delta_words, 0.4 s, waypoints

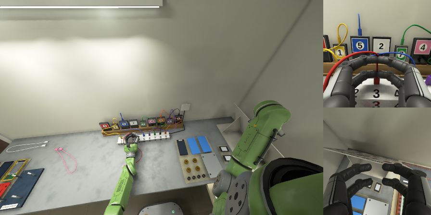R 536 475 326, 59 77 26, 40 0 -92, 20, tips 19 -18 131, 18 18 130, -18 18 130, -18 -18 131. L -230 726 459, -13 -9 99, 99 0 13, 0, tips 18 6 131, 18 -5 131, -18 -7 131, -18 8 131. Base. Camera 807, 0 69 72, 100 0 0

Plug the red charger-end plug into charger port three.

R near 1 open 1t500500501i500500500m500500500r500499500 L near 2 tipaway 0 open 22t500513499i500486499m500488500r500512500 B500500500
